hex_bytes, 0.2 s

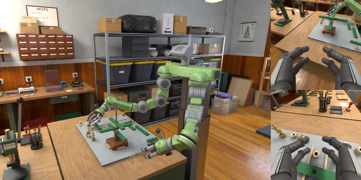R -377 661 1453, -59 55 -60, -72 0 70, 34, tips 19 -25 146, 18 25 147, -18 26 147, -18 -25 147. L 67 551 860, -64 55 54, 64 -1 77, 36, tips 18 26 146, 18 -27 147, -18 -27 147, -18 26 147. Base. Camera 749, 0 25 97, 100 0 0

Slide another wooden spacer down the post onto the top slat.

790807840800800800BAA800800800800800800800800800800800800800800800800800800B56800800800800800800800800800800800800800800800
